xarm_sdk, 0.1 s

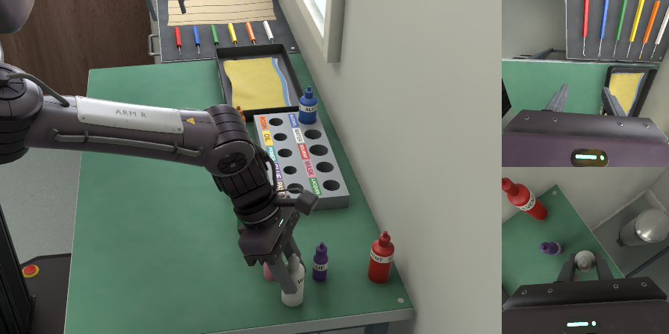R 534 -457 853, 37 -21 -90, -50 -87 0, 33. L 373 331 951, 21 -1 -98, 98 0 21, 60. Base. Camera 383 -1126 1610, 10 78 -62, 99 -13 -1
right.set_servo_cartesian([534.3, -456.5, 853.5, -180.0, -25.2, -30.0])
right.set_gripper_position(258)
left.set_servo_cartesian([372.7, 331.1, 950.5, 168.1, 0.4, 90.2])
left.set_gripper_position(464)
base.move(0.0, 0.0, 0.0)

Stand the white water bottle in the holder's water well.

right.set_servo_cartesian([534.3, -456.5, 852.7, -180.1, -25.0, -30.0])
right.set_gripper_position(227)
left.set_servo_cartesian([372.6, 331.3, 950.5, 168.1, 0.4, 90.2])
base.move(-0.1, -0.1, 0.0)
